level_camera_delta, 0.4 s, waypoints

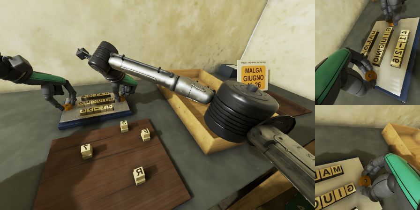R -129 285 443, -14 99 7, 41 -1 91, 21, tips 13 27 124, 25 63 126, 6 64 125, -10 43 56, -22 42 51. L -310 283 363, 13 99 -5, -35 0 -94, 22, tips 18 -28 124, 24 -65 125, 5 -64 125, -10 -42 56, -22 -42 51. Base. Head -13 14. Camera 327, 5 58 81, 100 -9 0

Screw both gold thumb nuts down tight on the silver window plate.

R500498500499466497506t500497500i500504500m500504501r500500500l501500500 L501499499500497500505t500503500i500496500m500496500r500500500l501501500 B500500500
